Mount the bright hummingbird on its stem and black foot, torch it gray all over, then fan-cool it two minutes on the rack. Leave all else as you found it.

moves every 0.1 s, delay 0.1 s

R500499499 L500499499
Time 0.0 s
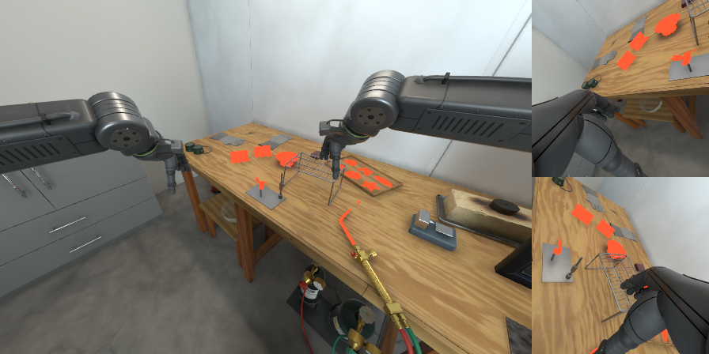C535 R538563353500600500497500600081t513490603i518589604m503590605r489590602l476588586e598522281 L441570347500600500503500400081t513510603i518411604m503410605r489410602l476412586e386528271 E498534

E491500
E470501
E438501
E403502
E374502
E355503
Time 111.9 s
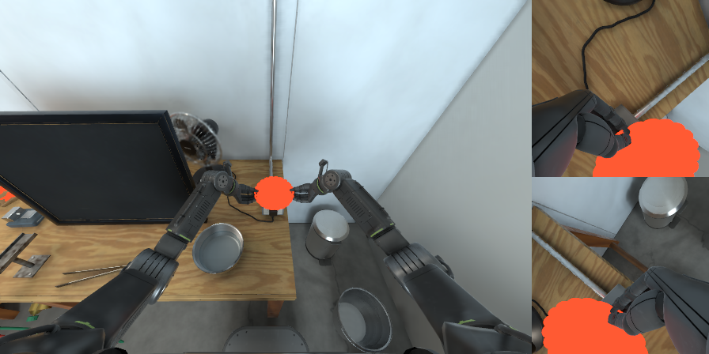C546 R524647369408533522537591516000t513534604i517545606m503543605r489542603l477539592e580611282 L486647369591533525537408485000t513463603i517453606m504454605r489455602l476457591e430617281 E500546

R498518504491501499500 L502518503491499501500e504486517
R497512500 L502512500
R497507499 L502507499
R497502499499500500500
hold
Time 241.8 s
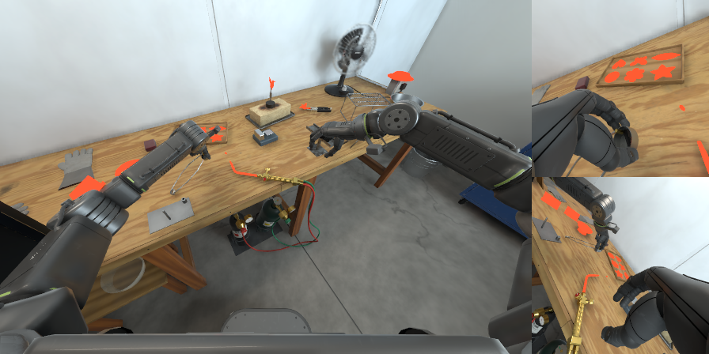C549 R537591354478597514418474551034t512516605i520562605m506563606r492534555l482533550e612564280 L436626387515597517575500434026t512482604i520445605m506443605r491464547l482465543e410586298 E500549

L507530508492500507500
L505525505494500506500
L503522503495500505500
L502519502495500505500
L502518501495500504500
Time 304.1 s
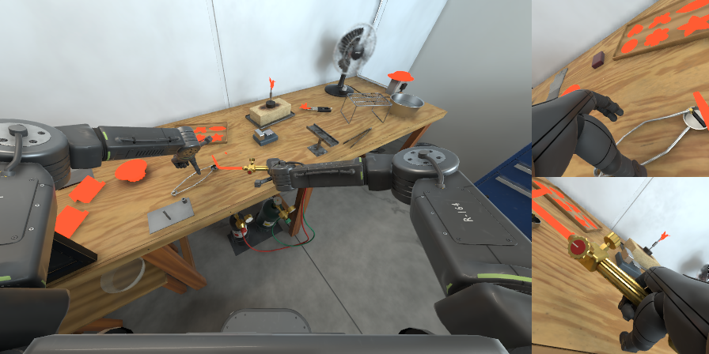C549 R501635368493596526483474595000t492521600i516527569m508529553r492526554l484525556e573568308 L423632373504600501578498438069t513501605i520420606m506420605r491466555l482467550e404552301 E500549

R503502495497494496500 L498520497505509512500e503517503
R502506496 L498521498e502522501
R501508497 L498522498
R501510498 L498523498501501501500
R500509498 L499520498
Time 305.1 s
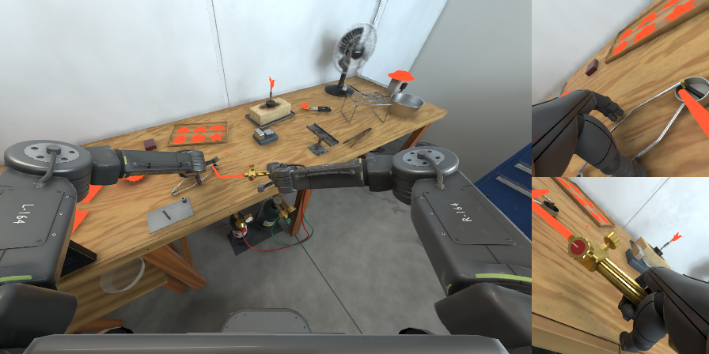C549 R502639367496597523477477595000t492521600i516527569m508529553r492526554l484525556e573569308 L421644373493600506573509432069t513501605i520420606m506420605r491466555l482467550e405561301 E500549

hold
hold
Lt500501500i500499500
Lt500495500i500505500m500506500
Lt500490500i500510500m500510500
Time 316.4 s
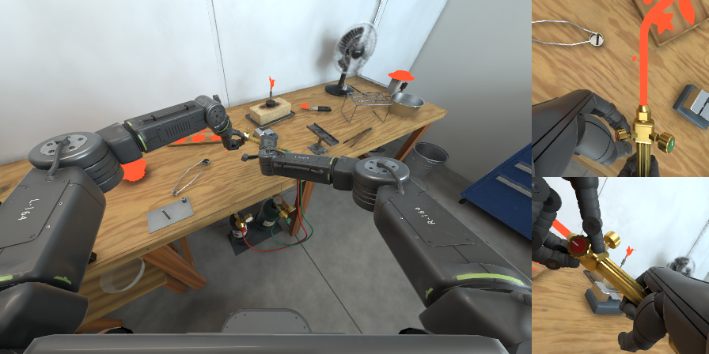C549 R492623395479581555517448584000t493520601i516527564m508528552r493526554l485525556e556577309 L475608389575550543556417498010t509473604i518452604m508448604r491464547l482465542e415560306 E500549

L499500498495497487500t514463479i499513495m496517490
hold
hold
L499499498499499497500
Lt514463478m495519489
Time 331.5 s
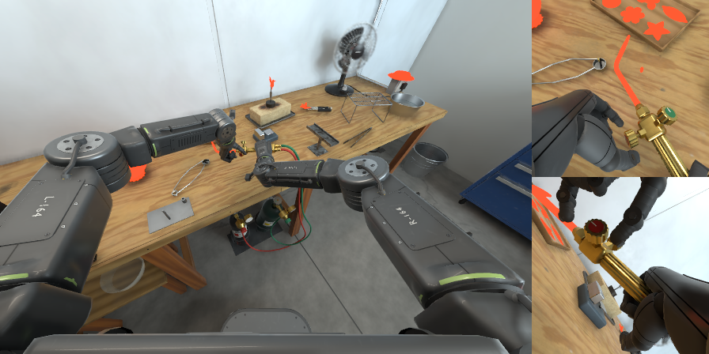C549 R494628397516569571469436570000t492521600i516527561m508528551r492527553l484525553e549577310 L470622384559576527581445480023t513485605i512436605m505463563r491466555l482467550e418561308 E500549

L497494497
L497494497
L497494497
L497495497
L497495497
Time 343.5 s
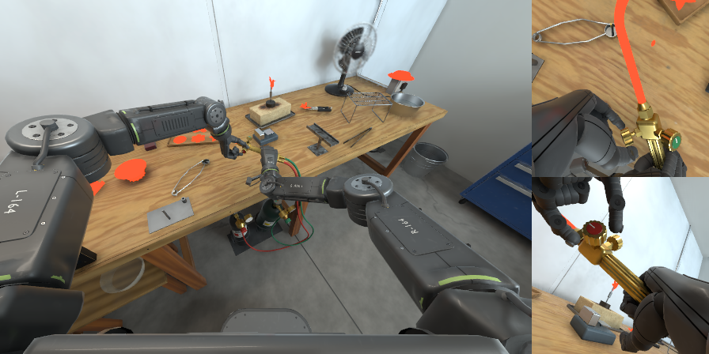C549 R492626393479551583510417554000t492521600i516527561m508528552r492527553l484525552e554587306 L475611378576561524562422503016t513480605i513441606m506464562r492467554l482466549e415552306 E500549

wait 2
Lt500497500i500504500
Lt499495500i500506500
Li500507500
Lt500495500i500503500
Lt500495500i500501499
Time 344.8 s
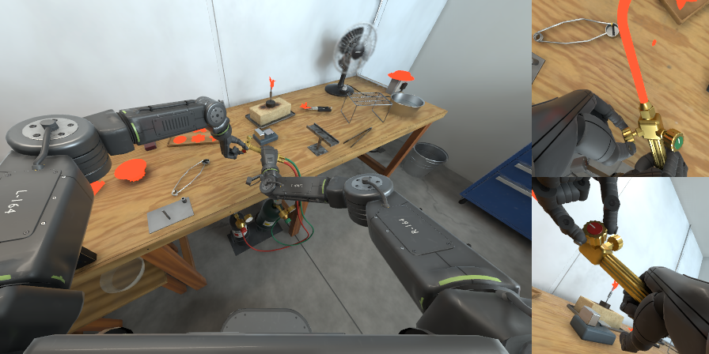C549 R492626393479552583510417554000t492521600i516527561m508528552r492527553l484525552e554587306 L475611378575561524562422503007t513475605i515447606m506464559r492466554l482467548e415552306 E500549

Lt503478491m500500497r500500498
Lr500500498l500500498
hold
Lm500500498r500500498l500500498
hold
hold
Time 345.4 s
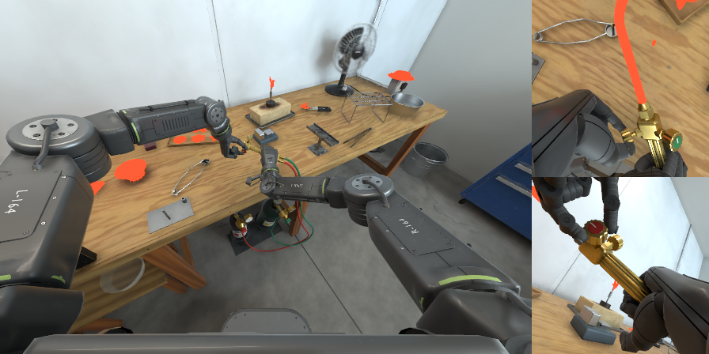C549 R492626393479552583510417555000t492521600i516527561m508528552r492527553l484525552e554587306 L475611378575561524562422503007t512475604i513448606m506463555r492467550l483467544e415552306 E500549

L500500498500500496500m500499498r500499498l500499499
L500500498499499492500
L499501498498499489500
L499501499498499488500
L499501499498499487500r499499499l500499500
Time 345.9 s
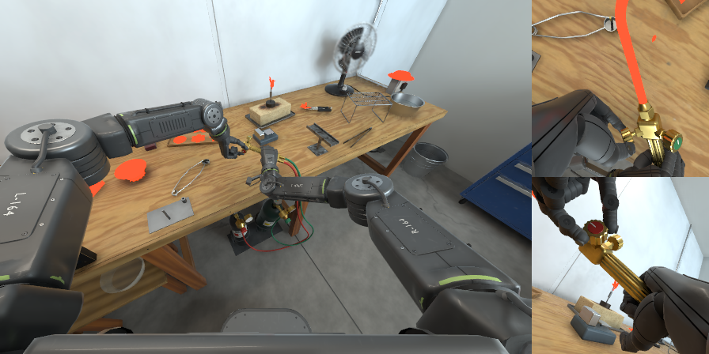C549 R492626393479552583510417554000t492521600i516527561m508528552r492527553l484525552e554587306 L475612378580556524556417505007t512475604i513448606m506462553r492466548l482466543e413554306 E500549

L499500499498499488500
L499500499499499491500
hold
L500498498500500497500
L500498498
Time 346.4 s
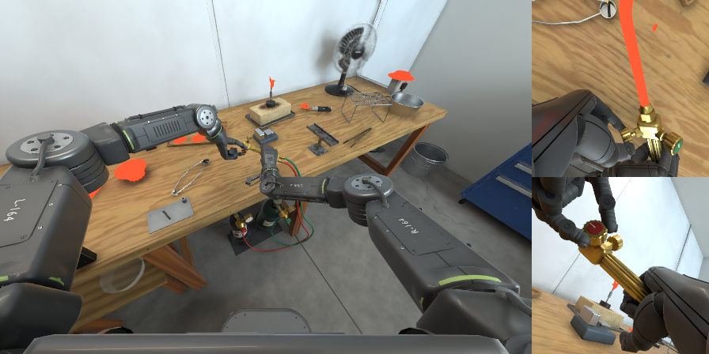C549 R492626393479552583510417554000t492521600i516527561m508528552r492527553l484525552e554587306 L475612378585546524546411507007t512475604i513448605m506462553r491465547l482465543e411558304 E500549

hold
hold
L500498498501500503500
L501497498502500507500
L501497498502501511500
L501497499502501512500
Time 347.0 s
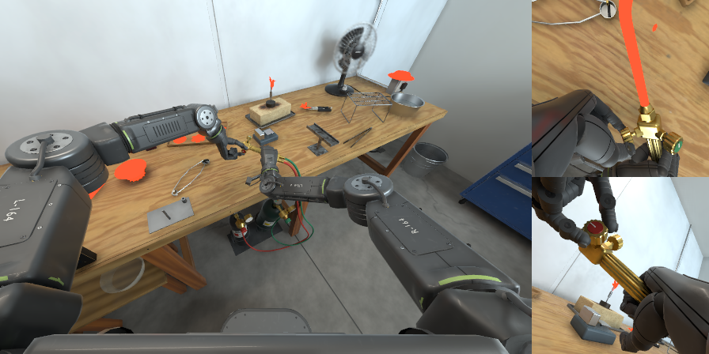C549 R492626393479552583510417555000t492521600i516527561m508528552r492527553l484525552e554587306 L475612378585547524547412506007t512475604i513448605m506462553r491465547l482465543e411558304 E500549

L501497499502501513500
L501497499502501512500
L500498498502501510500
L500498498
L500498498
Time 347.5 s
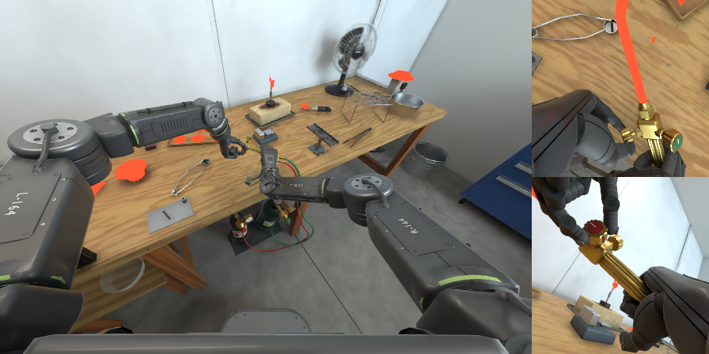C549 R492626393479552583510417554000t492521600i516527561m508528552r492527553l484525552e554587306 L476612378577559524560420503007t513475604i513448606m506462553r491465547l482465543e414554306 E500549

hold
hold
L499498499t503475490i505526488r500499500
Lt505466482i508535479
Lt505465481i508536478
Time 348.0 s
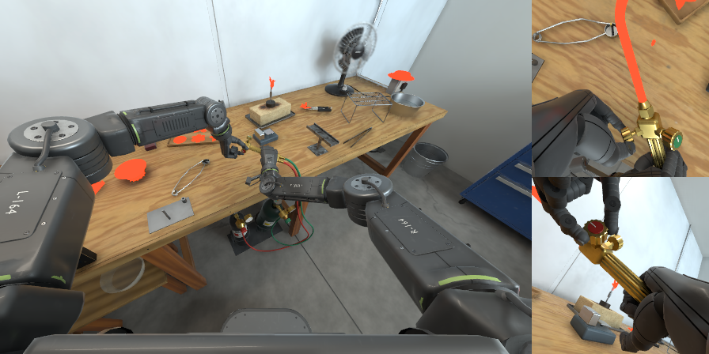C549 R492626393479552583511417554000t492521600i516527561m508528552r492527553l484525552e554587306 L476612378576561524562422503007t513474604i513448606m506462553r491464547l482465543e415553306 E500549

L499498499t505463480i508537477
Lt505464481
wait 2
L498499499499499494500
L497499499498499489500
L497500499497498484500
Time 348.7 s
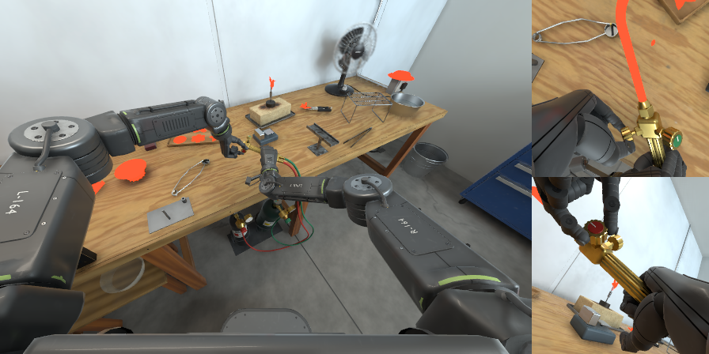C549 R492626393479552583511417555000t492521600i516527561m508528552r492527553l484525552e554587306 L476611378576560524561421503006t513473604i513448606m506462553r491464547l482465543e415553306 E500549

L496500499497498482500
L497500499497498480500
L497500499497498481500
L497499499498498485500
L498498499499499491500
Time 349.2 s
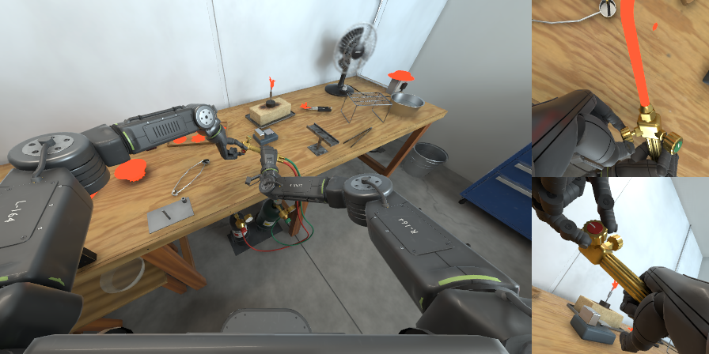C549 R492626393479552583510417555000t492521600i516527561m508528552r492527553l484525552e554587306 L475612378588541524541409508006t512474604i513448605m506462553r491464547l482465543e409561304 E500549

hold
Lt507463479i508536478
hold
hold
L499497499501500503500
L499497499502501507500e506491504
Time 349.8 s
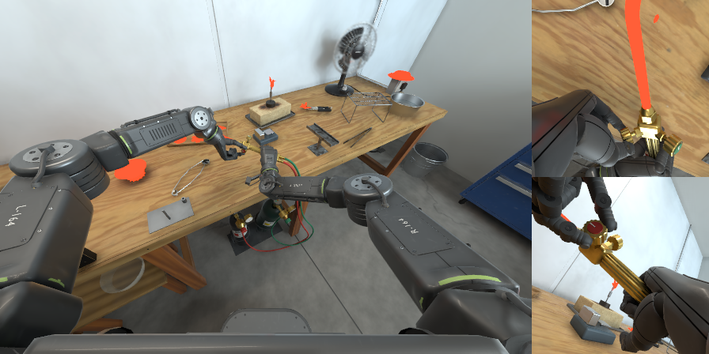C549 R492626393480552583510417555000t492521600i516527561m508528552r492527553l484525552e554587306 L475612378590537524536407509007t511474604i513448605m506462553r491464547l482465543e409562303 E500549

L500496498502501510500
L500496498502501511500
L500496498502500509500
hold
L499497499501500502500
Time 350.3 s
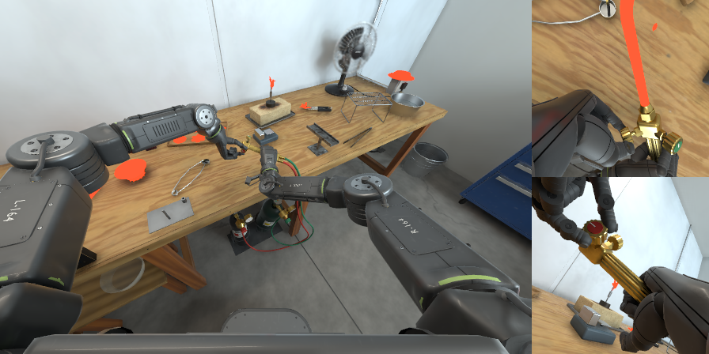C549 R492626393480552583510417555000t492521600i516527561m508528552r492527553l484525552e554587306 L475612378585546524546412507006t512474604i513448605m506462553r491464547l482465543e411558304 E500549

hold
hold
hold
L498498498499499493500
L498499498498499486500
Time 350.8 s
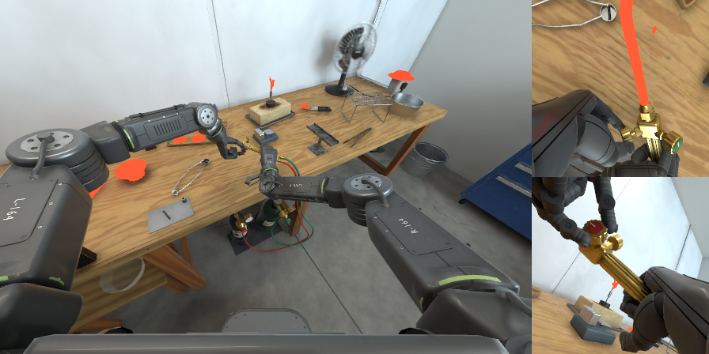C549 R492626393480552583510417555000t492521600i516527561m508528552r492527553l484525552e554587306 L475612378585548524548412506006t512474604i513448605m506462553r491464547l482465543e411557305 E500549

L497500499497498480500
L497501499496498477500
L497501499496498476500t508463480
L498501499496498477500
L498500499497498482500
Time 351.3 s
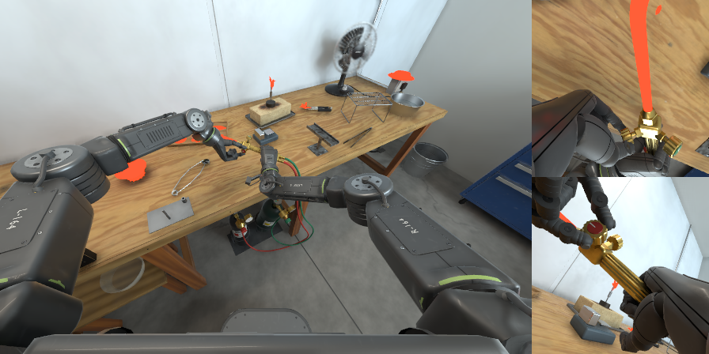C549 R492626393479552583510417555000t492521600i516527561m508528552r492527553l484525552e554587306 L475612378593527524525404512006t511474604i513448605m506462553r491464547l482465543e408564302 E500549

hold
hold
Lt509462479
hold
hold
Lt503485498i504514495
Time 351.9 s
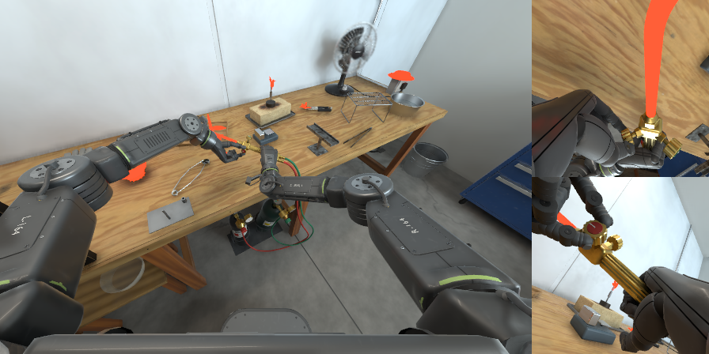C549 R492626393479552583510417555000t492521600i516527561m508528552r492527553l484525552e554587306 L475612378595516525513402514007t511475604i513448605m506462553r491464547l482465543e406569301 E500549

Lt503483497
hold
Lt502483496
Lt502485496
Lt502485497
hold
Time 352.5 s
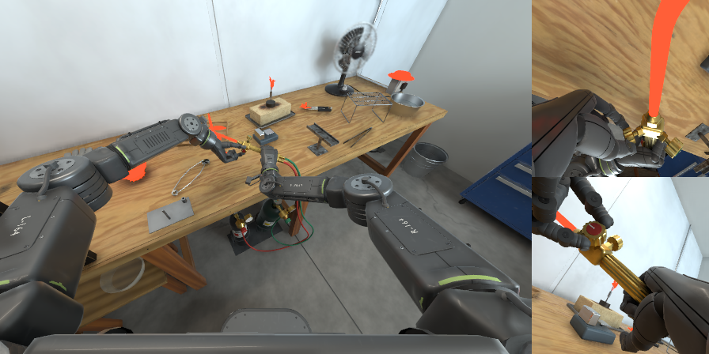C549 R492626393479552583510417555000t492521600i516527561m508528552r492527553l484525552e554587306 L475612378596516525513402514007t513475606i518447606m506462553r491464547l482465543e406569301 E500549

hold
hold
Lt502483494
Lt504473489
Lt504474489i500515495
Li500516494
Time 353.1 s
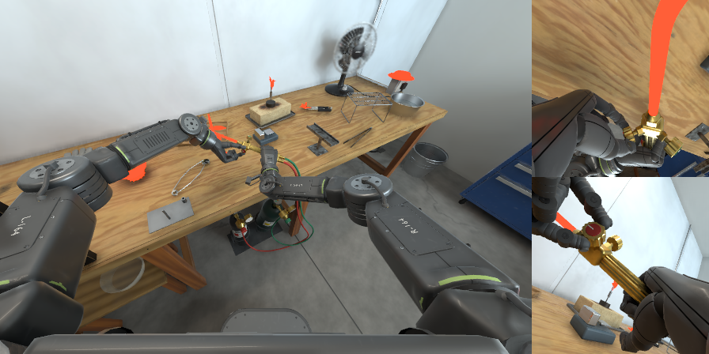C549 R492626393479552583510417555000t492521600i516527561m508528552r492527553l484525552e554587306 L474612378596516525512402514006t513472606i518445606m506462553r491464547l482465543e406569301 E500549

Lt503478491
Lt503479492
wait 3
Lt501489497i499509498
Lt500499500i500500501
Lt500501500i500499500
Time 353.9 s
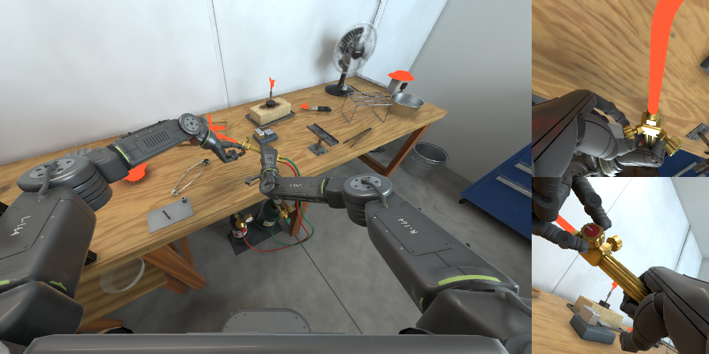C549 R492626393480552583510417554000t492521600i516527561m508528552r492527553l484525552e554587306 L475612378596516525512402514006t514471605i520444606m506462553r491464547l482465543e406569301 E500549

Lt501501500i501499500
Lt501502499i501498499
Lt501502499i500497499
Lt500511499i497492499m500501504r500501504l500501503
Li495494499m500500505r500501503
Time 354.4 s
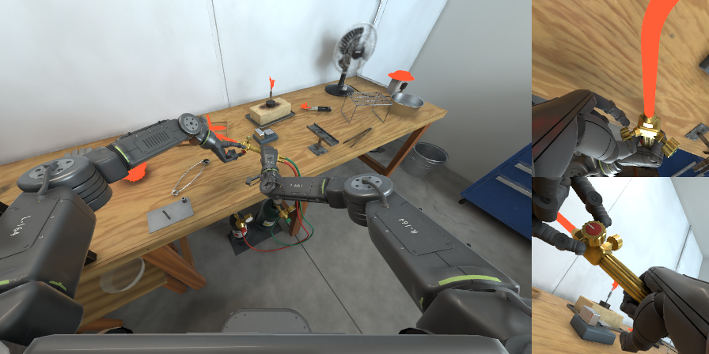C549 R492626393479552583510417554000t492521600i516527561m508528552r492527553l484525552e554587306 L474612378596515525512402514010t514474605i521441606m506462553r491464547l482465543e406569301 E500549

Lt499507500i496498500m499500506r500503504l501502503
Lt499502500i496502500m499500505r500502503l500501504
Li497503500m500501504r500501503
Lt500499500
L501499498501500500500i499501500r500500501
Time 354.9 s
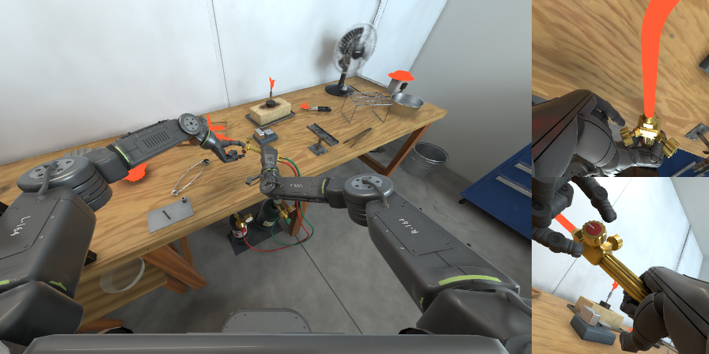C549 R492626393479551583510417554000t492521600i516527561m508528552r492527553l484525552e554587306 L474612378596515525512402514020t513484605i514438606m505464562r492467554l482467549e406569301 E500549

L501499498502500500500m500500501r500500501l501500501
L501499498504501503500i499500500
L502499498507502507500r500499501
L502499498509503512500e502487504
L503498498509503518500
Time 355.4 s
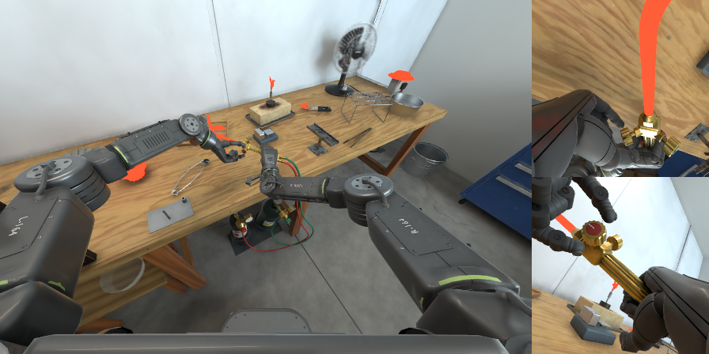C549 R492626393479551583510417554000t492521600i516527561m508528552r492527553l484525552e554587306 L475612378595519525518402508019t513483605i513438606m505464562r492466555l482467550e406568301 E500549

L502497498507503521500
L502495499506502524500
L502495499505502524500
L502495499505502525500
L502496498504502525500
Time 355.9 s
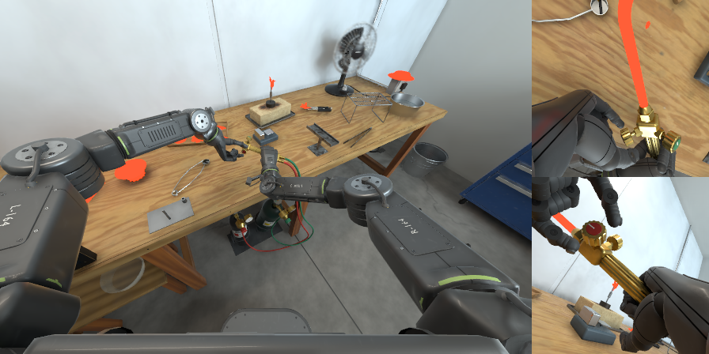C549 R492626393479551583510417554000t492521600i516527561m508528552r492527553l484525552e554587306 L475612378588541524542409500019t513483605i512438606m505464562r492466555l482467550e407561303 E500549

L502496499504502525500
L502496499504502523500e522478509
L502496499504502519500
L502496499503501514500
hold
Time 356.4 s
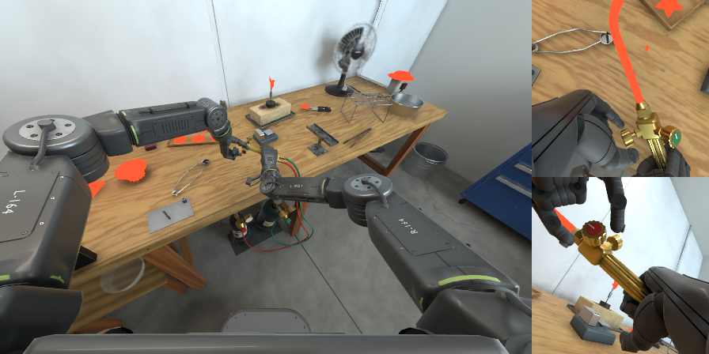C549 R492626393479551583510417554000t492521600i516527561m508528552r492527553l484525552e554587306 L475612378573564524567426494019t513483605i512438606m505464562r492466555l482467550e414552306 E500549

hold
L500499498
hold
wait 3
L501499499498497501500t500494500i500506500
L501499499496495502500
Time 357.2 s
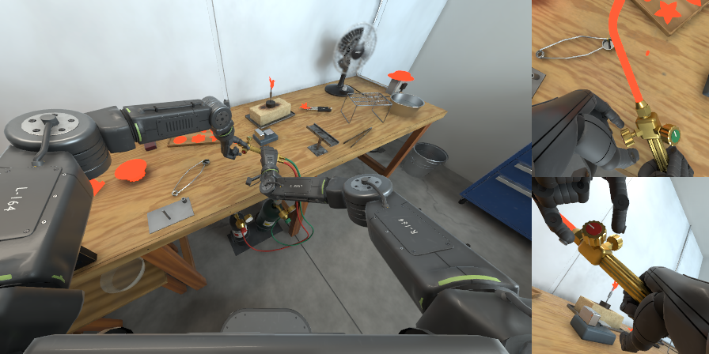C549 R492626393479551583510417554000t492521600i516527561m508528552r492527553l484525552e554587306 L475612378570567525571430493019t513483605i512438606m505464562r492466555l482467550e416550307 E500549

L501499498495495502500t500494500i500507500
Lt500495500i501507500
Lt500495500i501507500
Lt500498499i500503499
Lt501484495i502516494m500500499r500500499l500500499
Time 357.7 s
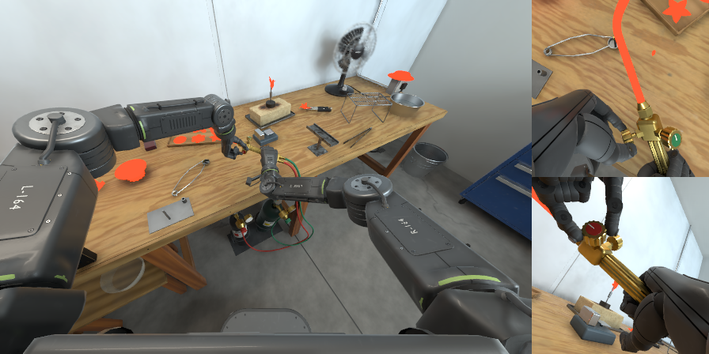C549 R492626393479551583510417554000t492521600i516527561m508528552r492527553l484525552e554587306 L475612378567570525572431500009t513476605i513446606m505464562r492466555l482467550e418550307 E500549

Lt503471487i505529486m500500497r500500497l500500498
Lt505462479i508536478
Lt505463480m500500497r500500498l501500498
Lm500500497r500500498l501500498
Li508536477r500500498
